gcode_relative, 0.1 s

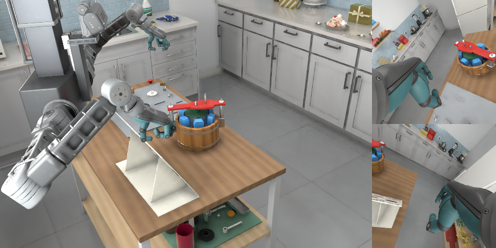R 399 -400 392, 0 0 -100, 99 17 0, 20, tips 16 22 106, 17 72 107, 6 43 74, -10 41 66. L 402 438 390, -1 5 -100, -99 14 2, 18, tips 16 -24 106, 17 -69 107, 6 -44 74, -10 -40 66. Base. Camera 460 -1391 1035, 3 86 -51, 100 -6 -6

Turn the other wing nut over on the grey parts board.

T1 G91 G1 X0.0 Y0.0 Z0.0 A0.0 B0.0 C0.0 S20.2
T2 G91 G1 X1.5 Y22.1 Z-7.3 A2.1 B0.9 C1.7 S18.7
T2 M100 (middle) 0.0 0.0 1.0
